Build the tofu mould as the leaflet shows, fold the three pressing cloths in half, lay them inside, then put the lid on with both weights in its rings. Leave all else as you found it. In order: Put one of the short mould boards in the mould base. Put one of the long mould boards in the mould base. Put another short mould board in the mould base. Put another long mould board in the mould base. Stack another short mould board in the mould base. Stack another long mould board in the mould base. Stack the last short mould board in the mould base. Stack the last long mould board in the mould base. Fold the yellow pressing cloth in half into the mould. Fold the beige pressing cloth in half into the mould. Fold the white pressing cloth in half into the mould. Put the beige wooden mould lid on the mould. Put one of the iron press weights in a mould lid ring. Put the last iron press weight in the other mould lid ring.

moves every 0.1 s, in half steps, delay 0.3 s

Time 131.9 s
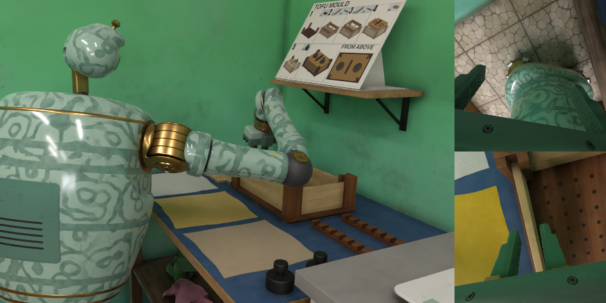C514 R526591594487595530591499542026e543575516 L381672579500600500597501476110e342638521

R498496499 L500496500
R499486497e501478494 L500486500e508490495
R499472497e501458487 L500474500e505476496
R500458496e499442486 L500462500e501464498
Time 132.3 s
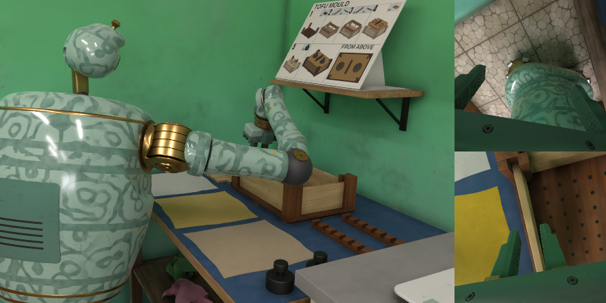C514 R526591594487595529591499542026e543575516 L381672579499600500597501476110e342638521

R498450496e497440489 L498454499e504458498
R498444499501500498500e496436491 L500444500502500501500e514456492
R500442500e495438492 L500442500e517456491
R500448500e494444494 L500448500e509456496
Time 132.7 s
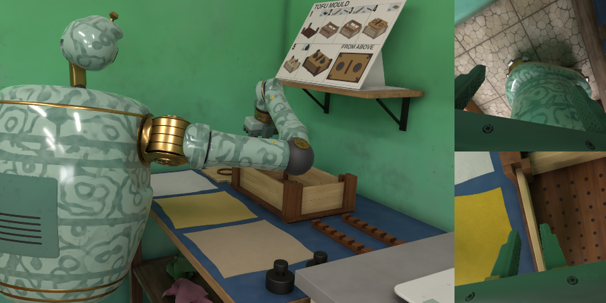C514 R526584593487595529591499542026e543568514 L381666579500600500597500476110e343634520

R500454500e494448494 L498454499e501456498
R498456499e494448494 L500456500e498456499
R498454499e494448494 L500456500e498456499
R500454500e494448494 L500456500e500456500
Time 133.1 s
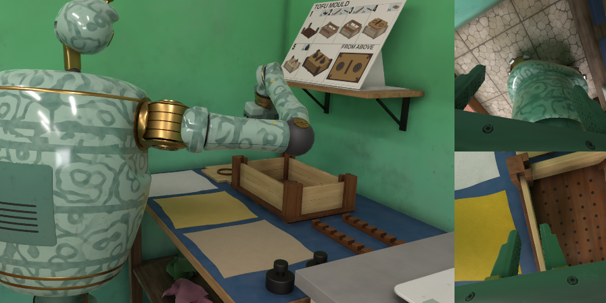C514 R526573593488595530591498542026e542555513 L382655579499600501597501476110e346625519

R500456500e494450494 L499456497e501456498
R500458500e494450494 L501456498e499456497
R500456500e494450494 L500454500e500456500
R500458500e495450497 L500458500e497456501
